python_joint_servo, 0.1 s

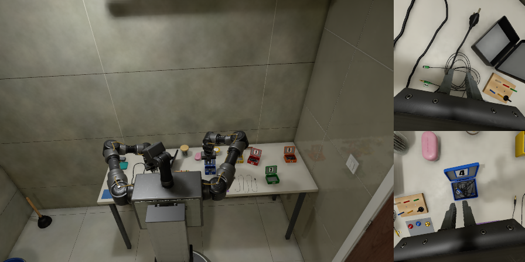R joints 101 32 -114 100 -65 -4 -25, 577 -241 935, 20 2 -98, 4 -100 -1, 16. L joints 94 26 -112 106 -65 -19 7, 556 181 897, 31 -2 -95, 30 -95 12, 28. Torso joints 753. Base. Camera -799 -166 2318, 79 0 -61, -3 -100 -4
right.servo_j([1.763, 0.552, -1.994, 1.737, -1.132, -0.065, -0.439])
right.gripper.move(0.016)
left.servo_j([1.647, 0.455, -1.951, 1.854, -1.136, -0.338, 0.117])
left.gripper.move(0.028)
torso.move(0.753)
base.move(0.000, 0.000, 0.000)

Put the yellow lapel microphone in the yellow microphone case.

right.servo_j([1.830, 0.517, -1.944, 1.837, -1.171, -0.064, -0.401])
left.servo_j([1.594, 0.377, -1.912, 1.613, -1.169, -0.165, 0.240])
